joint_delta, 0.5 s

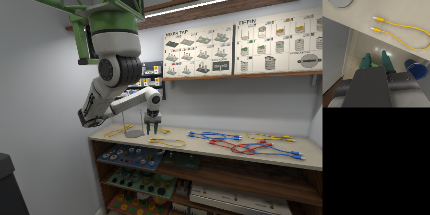R joints -77 56 98 132 -44 -111 -78, 640 57 115, 14 21 -97, 51 -85 -11, 33. Torso joints 463. Base. Camera -94 -295 476, 90 34 -26, 34 -94 -7

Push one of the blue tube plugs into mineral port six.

R640469493382596571312500 B500500500
